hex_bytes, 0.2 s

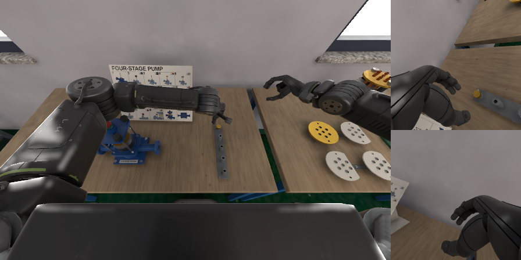R 281 345 394, -50 81 30, 0 -34 94, 38, tips 13 14 104, 20 65 105, 5 64 105, -8 34 55, -17 33 50. L 93 452 349, 0 100 -1, -52 -1 -86, 38, tips 13 -14 104, 20 -65 105, 6 -65 105, -9 -34 55, -18 -33 50. Base. Head 0 57. Camera 1437, 0 84 54, 100 0 0

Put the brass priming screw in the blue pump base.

8008008008008008008628008008008008008008008008008008008008008008008156AE9BA7F87EF7D3850800800800800800800800800800800800800800800800800800800800800
